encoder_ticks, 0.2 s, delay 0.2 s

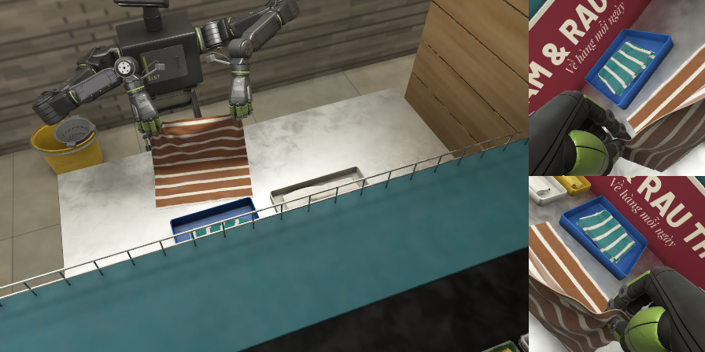R joints 97 40 -66 124 -105 100 -109, 414 -103 1088, -2 0 -100, 99 16 -2, 0, tips 16 49 121, 25 55 125, 4 54 125, -13 50 122, -28 52 109. L joints 139 53 -121 116 -82 58 -142, 457 179 1095, -1 0 -100, -92 39 1, 0, tips 16 -52 120, 24 -56 126, 3 -49 123, -12 -48 122, -28 -50 110. Torso joints 384. Base. Camera 1592 -105 2164, -61 20 -77, 34 94 -2
3147,2498,1298,3459,855,3191,804,0,16,49,121,25,55,125,4,54,125,-13,50,122,-28,52,109,3633,2649,674,3365,1115,2703,437,0,16,-52,120,24,-56,126,3,-49,123,-12,-48,122,-28,-50,110,384,0,0,2048

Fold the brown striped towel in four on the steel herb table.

3120,2495,1282,3499,864,3201,855,0,19,72,107,20,37,117,4,46,121,-13,50,122,-28,52,109,3634,2661,640,3405,1105,2692,443,0,19,-72,108,19,-36,117,4,-45,121,-12,-49,122,-28,-50,110,383,0,0,2048
